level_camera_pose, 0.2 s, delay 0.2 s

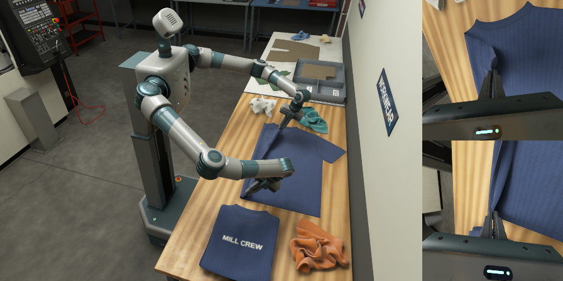R 165 1078 910, -53 83 18, 78 56 -28, 4. L 405 1039 1371, -31 94 11, 89 33 -30, 4. Base. Camera 1941, -1 63 77, 100 2 0
R541770477447583518578556472004 L601760593469594511589533470004 B500500500

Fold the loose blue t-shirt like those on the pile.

R543772477442579520575561474000 L609769590467593512588536470006
